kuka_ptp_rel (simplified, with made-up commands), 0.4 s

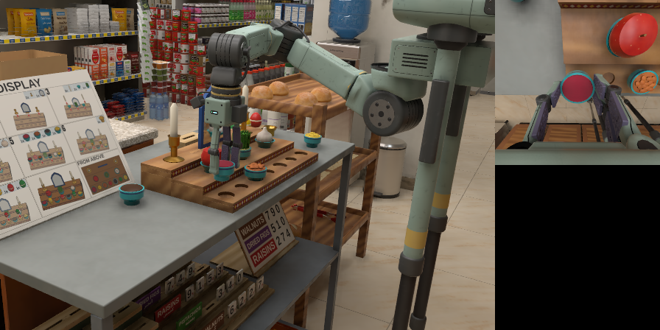R joints 14 111 -81 116 -68 88 103, 509 310 101, 1 1 -100, 0 -100 -1, 53. Torso joints 611. Base. Camera -90 1286 475, 46 -83 -31, -87 -50 5

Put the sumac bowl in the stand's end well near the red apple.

PTP_REL {A1 0.42, A2 -0.97, A3 -1.89, A4 2.88, A5 -1.85, A6 -2.13, A7 1.70}
GRIP(48.7)
